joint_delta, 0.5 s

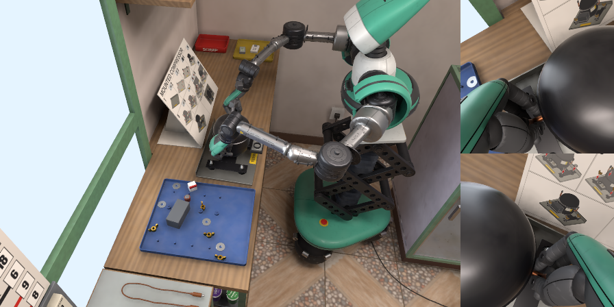R joints 100 9 -89 74 78 -74 79, 551 115 896, -34 28 -90, 93 -7 -37, 0, tips 17 49 121, 25 55 127, 4 34 117, -10 43 56, -22 42 51. L joints 88 61 -72 84 91 -77 24, 561 300 897, -39 -24 -89, -92 9 38, 0, tips 16 -51 120, 26 -55 126, 5 -37 118, -10 -43 56, -22 -42 51. Torso joints 192. Base. Camera 432 1195 1848, 9 -68 -73, -99 -14 0

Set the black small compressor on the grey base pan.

R486501499489510506481500t501517491i496486495m500498499r500500500l500500500 L497493497502497500502501t502485492i496513495m500502498r500500500l501501501 T498 B500500500
